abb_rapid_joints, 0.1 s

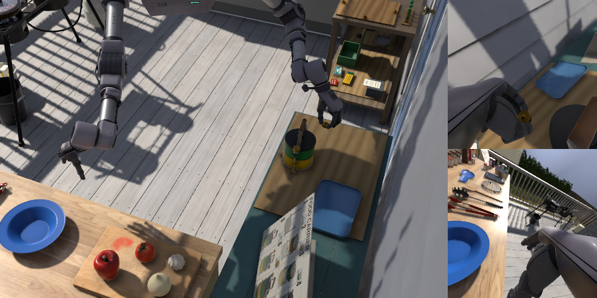R joints 53 6 33 -20 -109 142, 576 -420 261, 13 -3 -99, -84 -53 -9, 96, tips 15 -12 123, 26 105 124, 5 106 125, -16 106 122, -40 102 103. L joints -22 46 102 13 -49 69, 399 536 187, 12 -12 -99, -74 -68 0, 20, tips 15 -29 124, 22 -64 125, 5 -65 125, -12 -43 56, -28 -40 51. Torso joints 708. Base. Camera 1771 -82 1500, -70 10 -71, 14 99 1
T_ROB_R: MoveAbsJ [52.7,6.1,33.4,-19.9,-108.6,141.7], vmax, fine, tool0;
T_ROB_R: g_MoveTo 96.0;
T_ROB_R: Set_thumb [15.0,-12.1,123.1];
T_ROB_R: Set_index [25.9,105.4,124.4];
T_ROB_R: Set_middle [5.0,106.3,125.3];
T_ROB_R: Set_ring [-16.1,106.2,121.7];
T_ROB_R: Set_little [-39.7,102.0,103.2];
T_ROB_L: MoveAbsJ [-22.0,46.5,101.8,13.0,-49.2,69.3], vmax, fine, tool0;
T_ROB_L: g_MoveTo 20.4;
T_ROB_L: Set_thumb [14.9,-28.8,124.3];
T_ROB_L: Set_index [21.9,-63.7,125.0];
T_ROB_L: Set_middle [5.0,-64.8,125.2];
T_ROB_L: Set_ring [-11.8,-43.0,56.0];
T_ROB_L: Set_little [-27.7,-40.0,50.8];
Set_torso [708.2];
Set_base [0.0,0.0,0.0];

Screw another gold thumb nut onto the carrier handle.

T_ROB_R: MoveAbsJ [52.8,6.1,33.3,-19.9,-108.6,141.7], vmax, fine, tool0;
T_ROB_R: Set_thumb [15.0,-12.0,123.1];
T_ROB_L: MoveAbsJ [-20.9,41.6,103.7,5.1,-57.2,78.7], vmax, fine, tool0;
T_ROB_L: g_MoveTo 5.5;
T_ROB_L: Set_thumb [16.7,-43.7,120.3];
T_ROB_L: Set_index [21.0,-56.0,122.6];
T_ROB_L: Set_middle [5.0,-57.2,122.4];
T_ROB_L: Set_ring [-11.7,-43.1,56.0];
T_ROB_L: Set_little [-27.4,-39.7,51.3];
